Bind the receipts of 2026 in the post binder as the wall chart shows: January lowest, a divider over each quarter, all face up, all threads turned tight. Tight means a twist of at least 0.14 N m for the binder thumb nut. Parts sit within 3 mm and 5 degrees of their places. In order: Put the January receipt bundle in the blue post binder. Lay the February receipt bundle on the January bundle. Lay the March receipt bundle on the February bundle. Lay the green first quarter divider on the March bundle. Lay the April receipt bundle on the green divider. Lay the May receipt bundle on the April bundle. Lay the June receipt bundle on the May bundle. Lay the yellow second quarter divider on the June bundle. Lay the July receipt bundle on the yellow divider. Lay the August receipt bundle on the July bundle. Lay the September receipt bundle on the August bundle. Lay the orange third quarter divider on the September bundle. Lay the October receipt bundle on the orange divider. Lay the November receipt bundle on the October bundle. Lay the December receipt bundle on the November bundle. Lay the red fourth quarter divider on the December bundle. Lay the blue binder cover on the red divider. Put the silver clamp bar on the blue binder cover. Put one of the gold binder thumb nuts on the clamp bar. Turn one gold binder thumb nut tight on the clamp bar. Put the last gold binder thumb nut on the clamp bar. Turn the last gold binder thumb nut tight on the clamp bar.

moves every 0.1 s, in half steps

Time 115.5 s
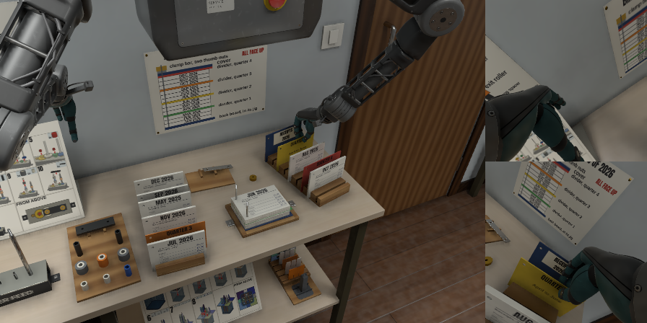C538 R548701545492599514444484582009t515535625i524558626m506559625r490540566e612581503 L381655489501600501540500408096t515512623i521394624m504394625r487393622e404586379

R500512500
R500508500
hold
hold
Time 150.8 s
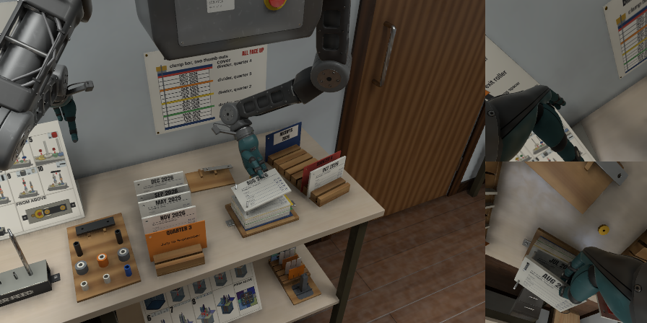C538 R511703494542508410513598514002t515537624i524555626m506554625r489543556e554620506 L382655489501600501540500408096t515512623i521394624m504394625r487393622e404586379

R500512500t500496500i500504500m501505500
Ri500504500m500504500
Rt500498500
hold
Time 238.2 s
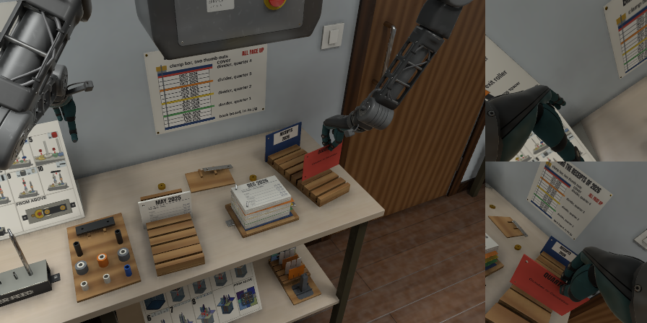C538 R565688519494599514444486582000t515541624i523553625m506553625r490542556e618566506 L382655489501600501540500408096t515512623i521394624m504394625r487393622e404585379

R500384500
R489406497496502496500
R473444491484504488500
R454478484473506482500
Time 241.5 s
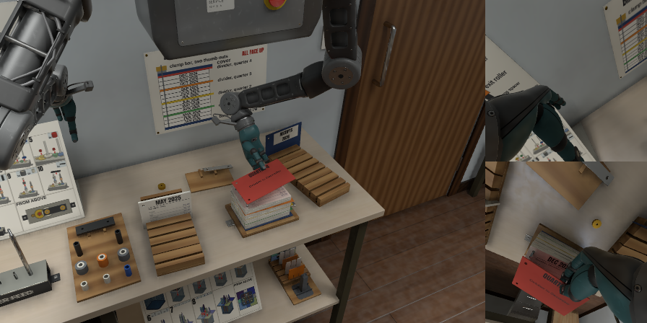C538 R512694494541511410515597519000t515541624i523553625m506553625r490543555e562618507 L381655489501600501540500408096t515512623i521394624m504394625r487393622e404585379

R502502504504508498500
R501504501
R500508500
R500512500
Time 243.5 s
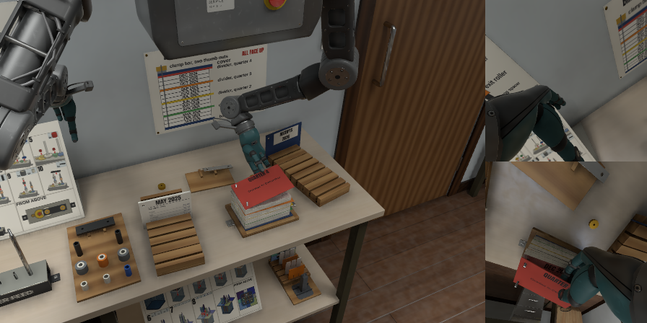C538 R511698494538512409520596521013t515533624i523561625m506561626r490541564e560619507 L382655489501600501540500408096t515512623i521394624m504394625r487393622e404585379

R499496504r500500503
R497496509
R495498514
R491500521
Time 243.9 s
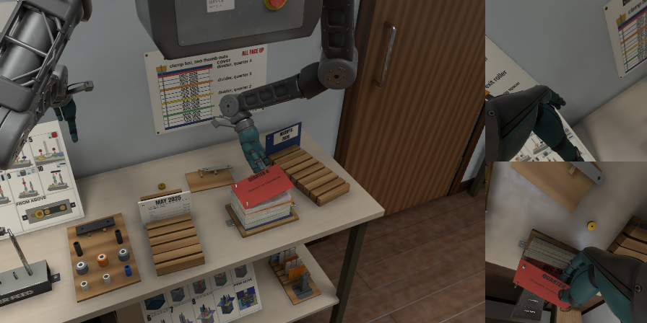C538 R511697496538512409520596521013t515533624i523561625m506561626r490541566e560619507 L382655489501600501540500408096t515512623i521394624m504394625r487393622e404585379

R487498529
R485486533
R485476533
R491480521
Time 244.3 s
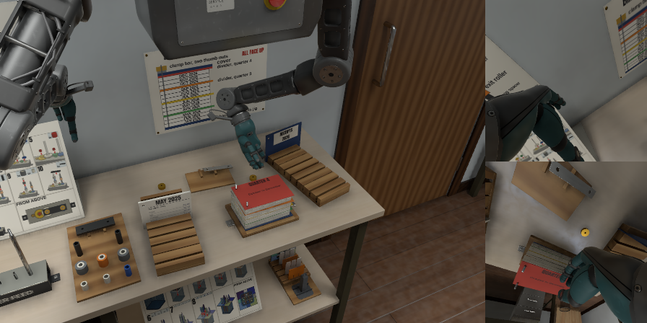C538 R508694503538512409520596521013t515533624i523561625m506561625r490541566e557618510 L381655489501600501540500408096t515512623i521394624m504394625r487393622e404585379

hold
hold
hold
hold
R499488501512496508500t500502500i500499500m500498500
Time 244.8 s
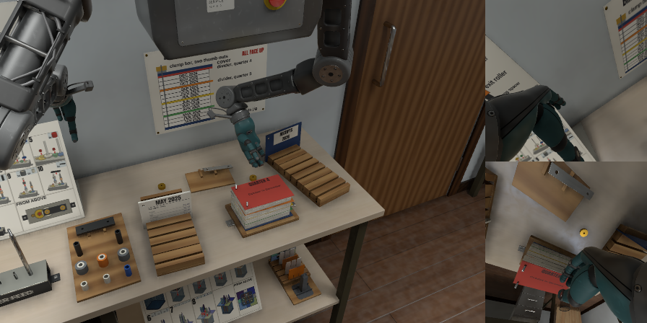C538 R508694503538512409520596521013t515533624i523561625m506561625r490541566e557618511 L382655489501600501540500408096t515512623i521394624m504394625r487393622e404585379

R497478503524492518500t501507498i500496499m500496498r500500498
R497472503532490522500t500503499i500498499m500498499r500499500
R499474504532490522500t501507498i500496499m500496498r500500498
R502474510530490523500t500498501i500501501m500500501r500500501
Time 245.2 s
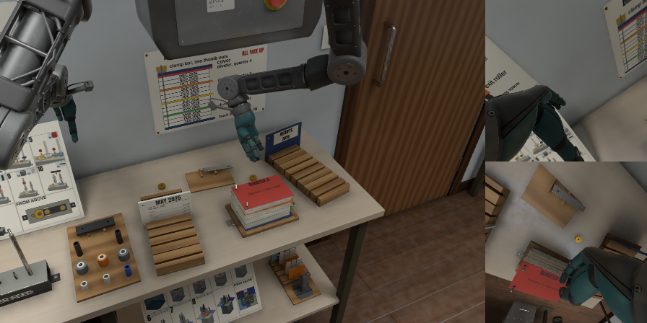C538 R507690504541532414508592538005t516538623i523558624m506558624r490540565e567616509 L382655489501600501540500408096t515512623i521394624m504394625r487393622e404585379

R507478515530490523500t500503500i500498500m500498500r500500499
R515482522533490518500t499495502i500502501m500503502r500500501
R519486532534488513500r500500501e550474512
R526488542536486509500e547472517
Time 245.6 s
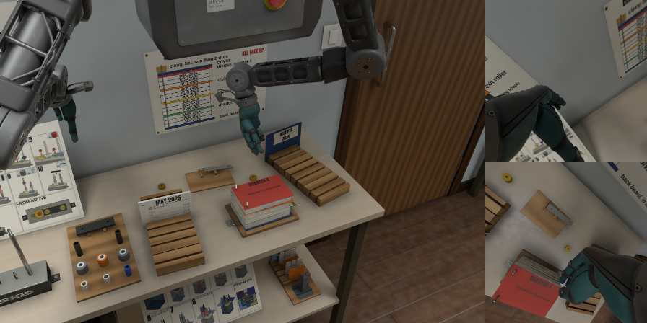C538 R510687509541559430490579560007t515536624i523558625m506559625r490540565e578611510 L381655489501600501540500408096t515512623i521394624m504394625r487393622e404585379

R531492552537486508500m500501500
R535496556537486508500
R540498557537486508500
R541496558536488509500
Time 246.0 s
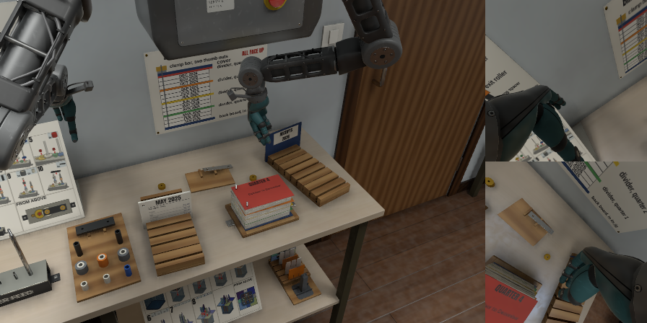C538 R517686521543576452479560577010t515535624i523559626m506560625r490540566e587605513 L381655489501600501540500408096t515512623i521394624m504394625r487393622e404586379

R538498559533488515500
R538500559529488522500
R540500557526488528500
R540498557523490531500
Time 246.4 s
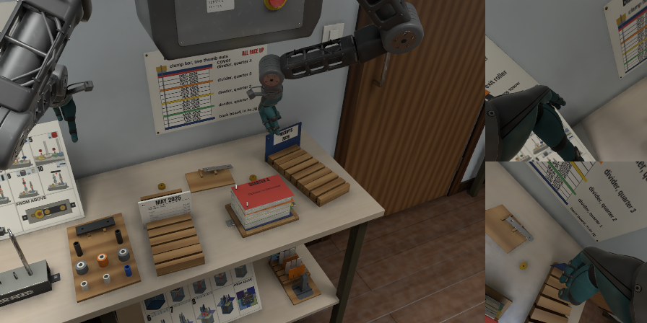C538 R524686534535590473465539585010t515534624i523559626m506560625r490540566e599595515 L382655489501600501540500408096t515512623i521394624m504394625r487393622e404585379

R538500556523490531500
R538500559523490533500
R538502556523488533500
R538508556523488531500
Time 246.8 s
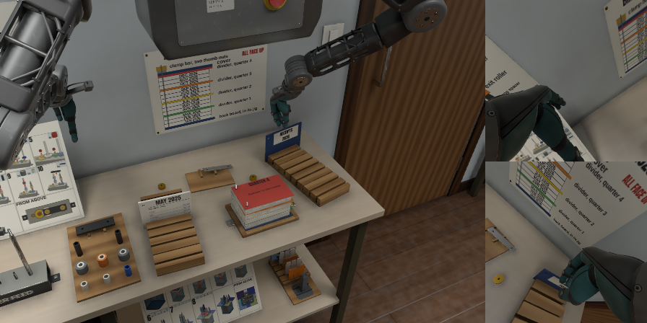C538 R531686547515598491452515587010t515534624i523559626m506560625r490540566e608581516 L382655489501600501540500408096t515512623i521394624m504394625r487393622e404585379

R534516552526488528500
R532530547530490526500e508502469
R526538539529490522500e499528443
R517530522517492514500
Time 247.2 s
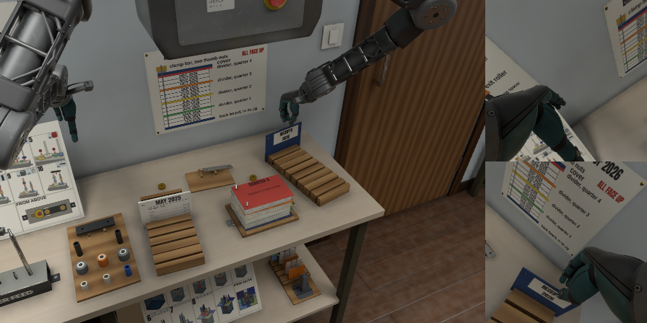C538 R536690557499600509446492583010t515534624i523559626m506560625r490540566e611581510 L382655489501600501540500408096t515512623i521394624m504394625r487393622e404585379

hold
R502500504504500501500
hold
hold
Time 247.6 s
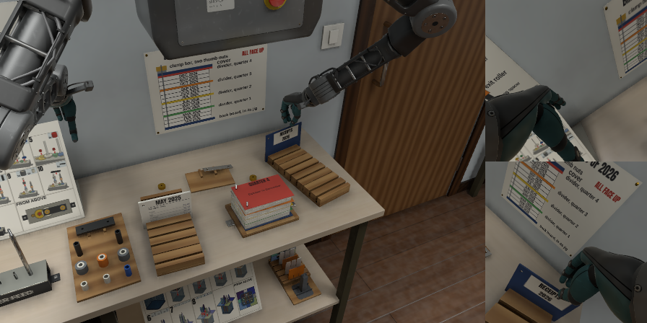C538 R538693558494599514444485581010t515534624i523559626m506560625r490540566e610583506 L382655489501600501540500408096t515512623i521394624m504394625r487393622e404585379

R501500501500500500500
hold
hold
R503506503499500501500
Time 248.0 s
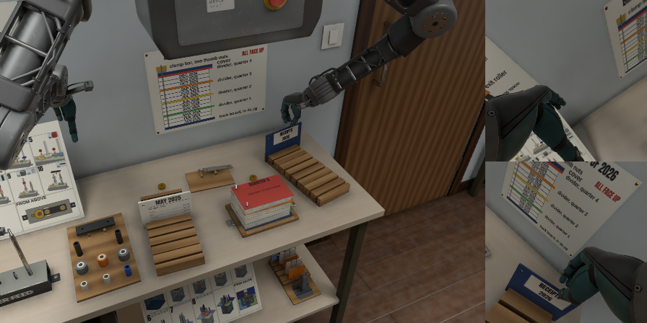C538 R538693559494599514444485581010t515534624i523559626m506560625r490540566e610583506 L382655489501600501540500408096t515512623i521394624m504394625r487393622e404585379

R506514506496502502500
R504524504
R500528503
R499526499
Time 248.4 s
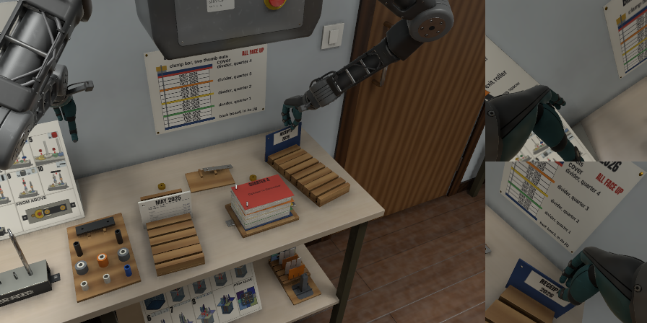C538 R538697559494599512445486582010t515534624i523559626m506560625r490540566e609586505 L382655489501600501540500408096t515512623i521394624m504394625r487393622e404585379

R501520499
R501512499
R501508499
hold
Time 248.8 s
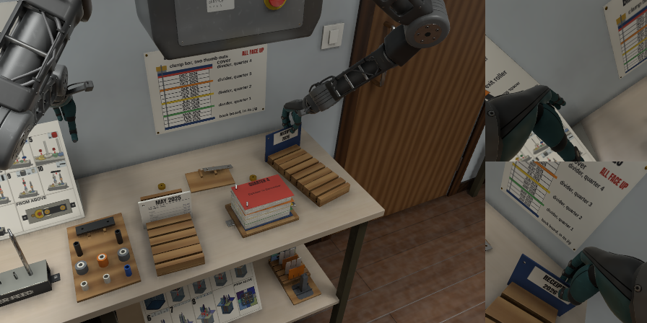C538 R539700559494599512445486582010t515534624i523559626m506560625r490540566e607588503 L382655489501600501540500408096t515512623i521394624m504394625r487393622e404585379

hold
hold
Rt500506500i500494500m500495500
hold
Ri500494500m500494500
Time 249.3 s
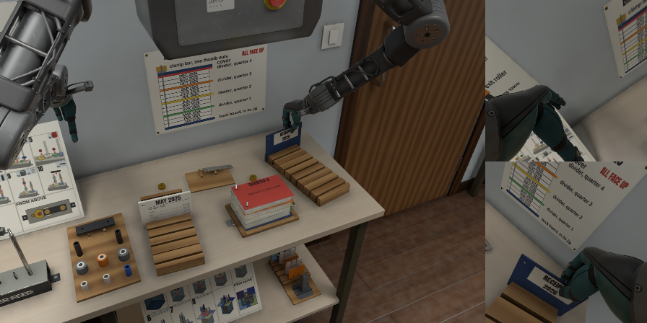C538 R539700559494599512445486582002t515539625i524555626m506556626r490540566e607588503 L382655489501600501540500408096t515512623i521394624m504394625r487393622e404585379

Rt500505500i500495500m500494500
Rt501508497i499495498m500497498r500500499
R500502500t502517493i498492496m500494496r500500497
Rt503524489i497489495m499491494
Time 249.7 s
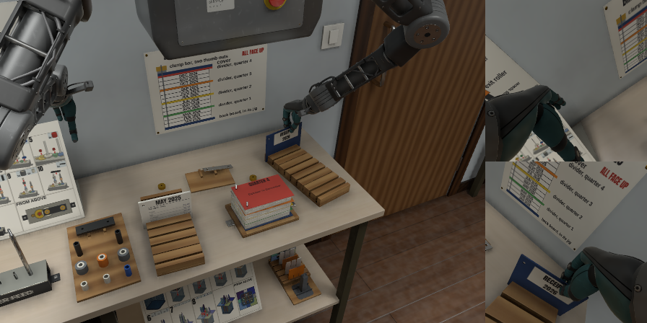C538 R539701559494599512445486582000t515540624i524553626m507554625r490540564e607588503 L382655489501600501540500408096t515512623i521394624m504394625r487393622e404585379

Ri497489495r500500497
Ri497488495m499490495r500500497
R500496500
R501480499r500500497
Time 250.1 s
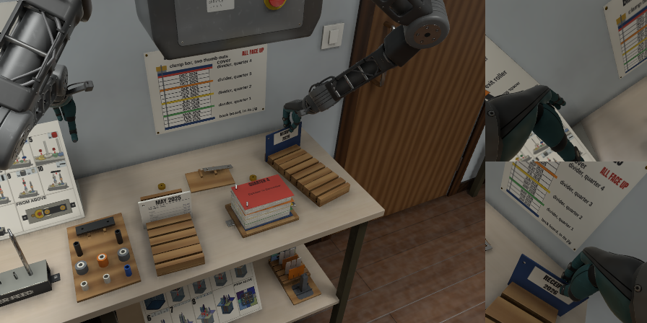C538 R539700559494599512445486582000t515541624i523553626m507554625r490540561e607588503 L381655489501600501540500408096t515512623i521394624m504394625r487393622e404585379

R503456497
R503426497r500501497
R503402500
R501390501e535398559
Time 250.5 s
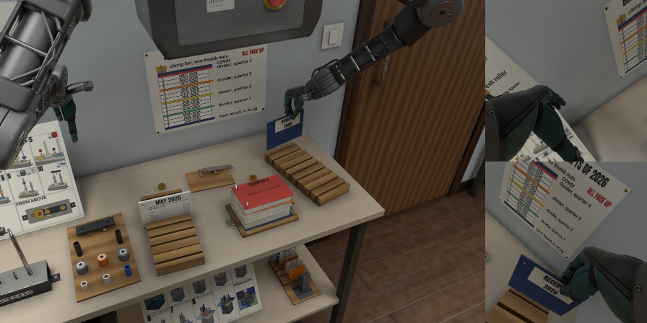C538 R539684559494599512445486582000t515541624i523553626m507554625r490541558e613577508 L382655489501600501540500408096t515512623i521394624m504394625r487393622e404585379

R500392500499500499500r500501498
R493414487493502496500
R485442472484504490500
R476474458476504485500
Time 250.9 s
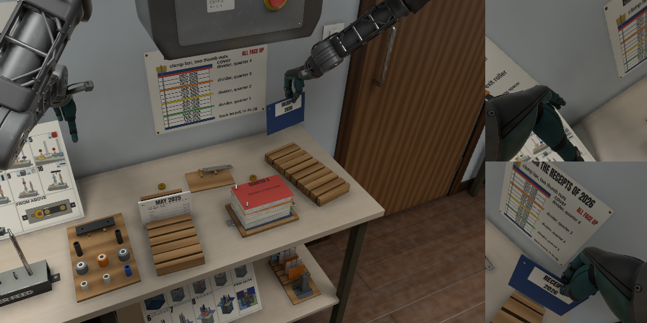C538 R537668555498600506446494584000t515541624i523553626m507554625r490542556e616559520 L382655489501600501540500408096t515512623i521394624m504394625r487393622e404585379

R473494450470506479500
R468502444467506480500
R468504441467506480500
R469504443467506480500
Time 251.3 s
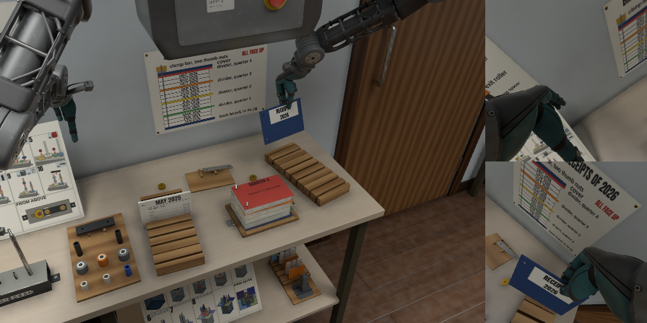C538 R532669543513598483451521584000t515541624i523553626m507554625r490542556e615565519 L382655489501600501540500408096t515512623i521394624m504394625r487393622e404586379

R470506441467506477500
R470506444467506477500
R470508444466506478500
R472510448467508480500
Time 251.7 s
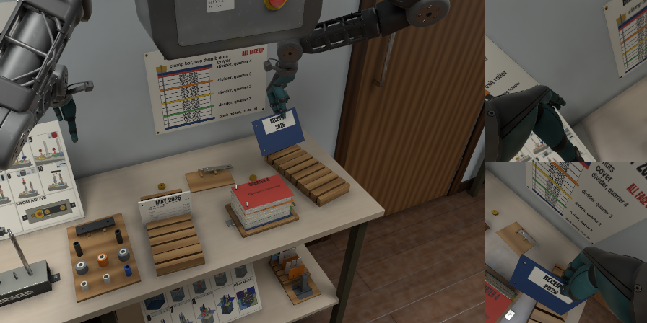C538 R527670530526588460460547578000t515541624i523553626m507554625r490542556e609579517 L382655489501600500540500408096t515512623i521394624m504394625r487393622e404586379

R473512450468508478500
R473516450468506478500
R473520453467506477500
R476522455467506477500
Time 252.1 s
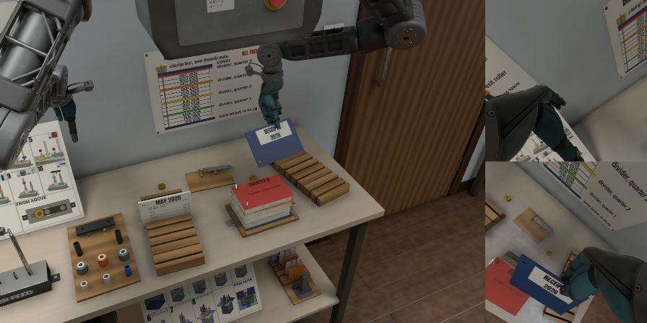C538 R522673519536572440473569567000t515541624i523553626m507554625r490542556e599594515 L382655489501600500540500408096t515512623i521394624m504394625r487393622e404586379

R478524457468508478500
R479528458468508478500
R478532459468508478500
R479534461468506478500
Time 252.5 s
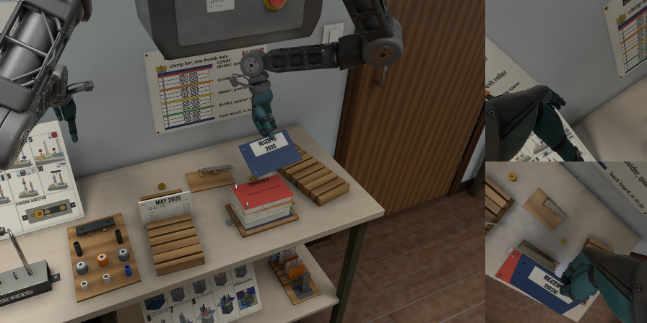C538 R518678510541550424488586550000t515541624i523553626m507554625r490542556e587605513 L381655489501600500540500408096t515512623i521394624m504394625r487393622e404586379

R481536459468506478500
R482536461468506478500
R482536461470508477500
R484538462470508477500
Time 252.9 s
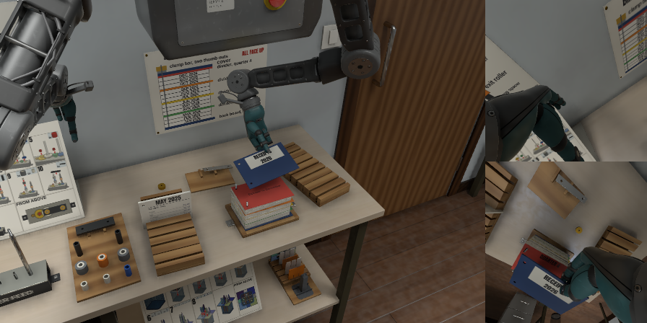C538 R514684501543525413505595530000t515541624i523553626m507554625r490542556e574613511 L382655489501600500540500408096t515512623i521394624m504394625r487393622e404586379

R485540464471506478500
R487546471477506484500
R488548478483504489500
R494534486490502493500
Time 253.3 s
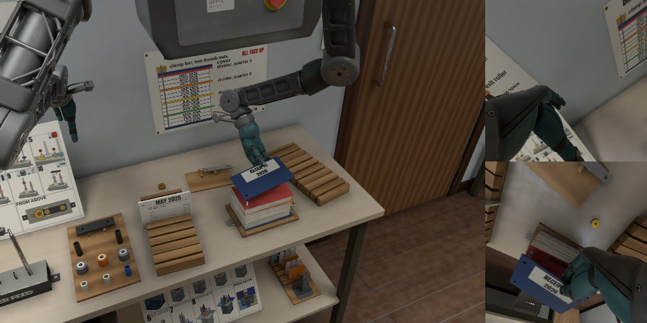C538 R511693495542505409517598513000t515541624i523553626m507554625r490542556e562618510 L382655489501600500540500408096t515512623i521394624m504394625r487393622e404586379

hold
hold
hold
hold
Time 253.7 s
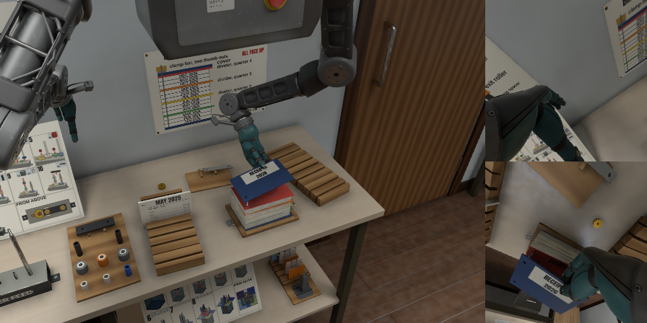C538 R511693495542505409517598513000t515541624i523553626m507554625r490542556e560618510 L382655489501600501540500408096t515512623i521394624m504394625r487393622e404586379

R501502499507500498500
R506504497513498495500
R506504497511498497500
R501504499
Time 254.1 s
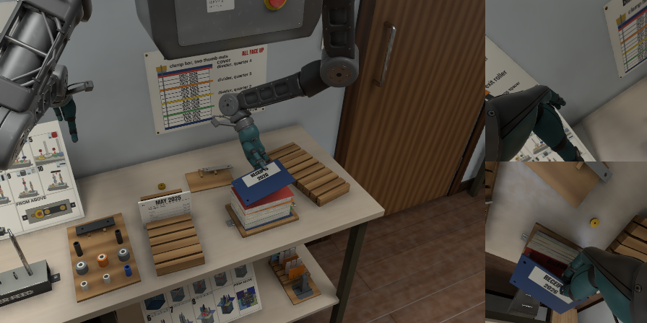C538 R512694494543510410519596519000t515541624i523553626m507554625r490542556e561618509 L382655489501600500540500408096t515512623i521394624m504394625r487393622e404586379

R499508501501500499500
R499512501
R499516501
R499516501
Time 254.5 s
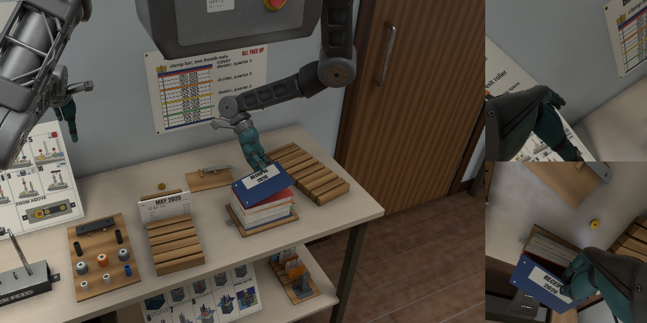C538 R512697495543510410520596520000t515541624i523553626m507554625r490542556e559618509 L382655489501600501540500408096t515512623i521394624m504394625r487393622e404586379

R500512500
hold
hold
hold
R500500500503500497500
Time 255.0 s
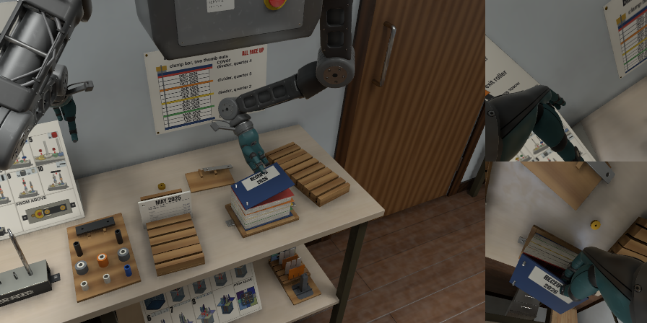C538 R512698495543510410520596520000t515541624i523553626m507554625r490542556e558618509 L382655489501600501540500408096t515512623i521394624m504394625r487393622e404586379

R497498500503500494500t502516494i499491496m499492496r500501500
R497498500503500494500t501505498i500497499m500497499
Rt500499500i500501500m500501500r500499500
Rt500497500i500503500m500503500r500499500
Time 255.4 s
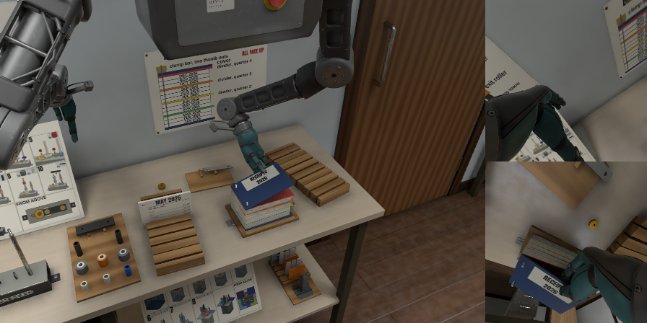C538 R512698495543510410523595521000t515540624i524554626m507554625r490543556e558619509 L381655489501600501540500408096t515512623i521394624m504394625r487393622e404586379

Rt500496500i500505500m500505500
Rt500494500i500507500m500506500r500499504
Ri500505500r500499505
Rt500497500i500502500r500500507
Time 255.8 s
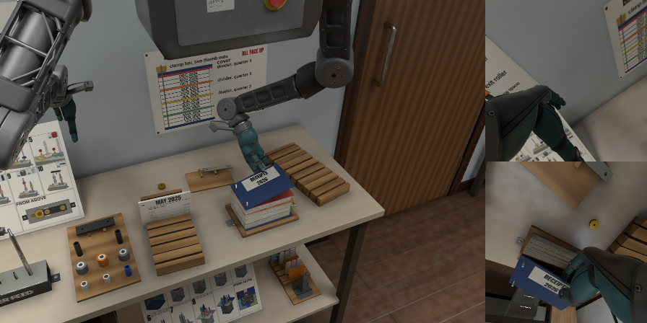C538 R512698495543510410523595521012t515534624i523561626m507561625r490541559e558619509 L382655489501600501540500408096t515512623i521394624m504394625r487393622e404586379

Rm499500500r500499506
R500498500
R499496501r500499503
R497496509
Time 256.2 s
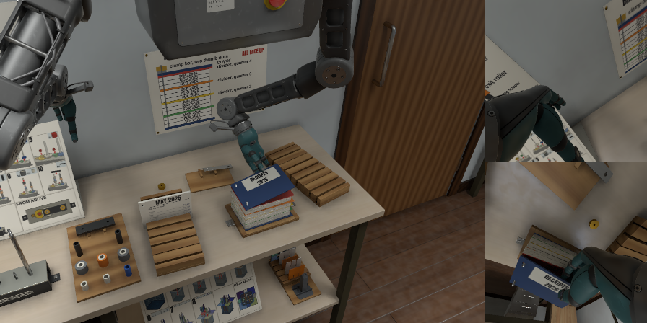C538 R512697495543510410523595521013t515533624i523561626m506562626r490540565e558619509 L382655489501600501540500408096t515512623i521394624m504394625r487393622e404586379

R495498514
R489500523
R487498529
R484486534
